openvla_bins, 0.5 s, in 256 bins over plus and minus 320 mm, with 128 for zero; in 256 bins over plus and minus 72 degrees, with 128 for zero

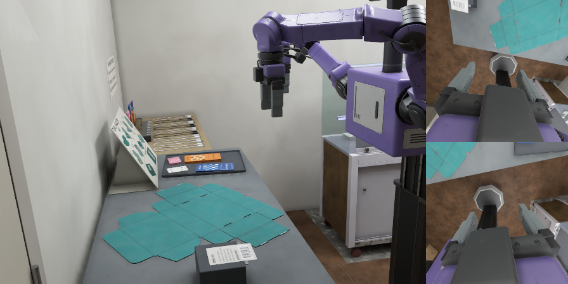R 253 -203 1540, 5 96 28, -15 -27 95, 94. L 160 -91 1128, 5 96 28, -15 -27 95, 94. Base. Camera 624, -6 -96 -28

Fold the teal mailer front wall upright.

128 128 128 128 128 128 255 128 128 128 128 128 128 255 173 128 128
